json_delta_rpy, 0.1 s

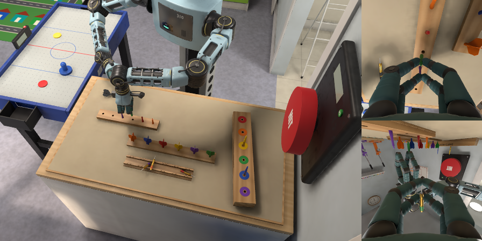R 448 -67 142, 34 94 8, -94 34 0, 0, tips 19 -5 130, 19 8 130, -19 10 131, -19 -11 131. L 543 28 91, 2 -1 -100, 86 52 1, 0, tips 19 7 131, 19 -9 131, -19 -5 130, -19 5 130. Base. Camera 1066 700 1142, -48 -34 -81, -58 82 0

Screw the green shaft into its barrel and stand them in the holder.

{"left": {"position": {"x": -2.5, "y": -1.9, "z": 11.1}, "rotation": {"roll": 0.4, "pitch": 0.2, "yaw": 10.7}}}
